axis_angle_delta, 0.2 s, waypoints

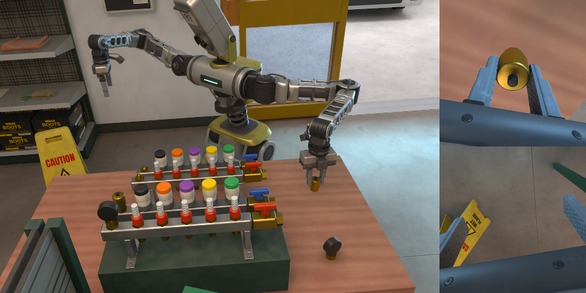R 321 -440 1099, 0 0 -100, 65 76 0, 110. L 159 519 945, 1 0 -100, -78 63 0, 33. Base. Camera 1109 989 1759, -61 -58 -54, -67 74 -5

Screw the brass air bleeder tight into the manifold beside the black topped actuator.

right position: 0.0 0.0 0.0
left position: 0.8 -1.5 5.1; rotation: -0.05 0.07 1.00 6.0; gripper: 0.0
base: 0.0 0.0 0.0
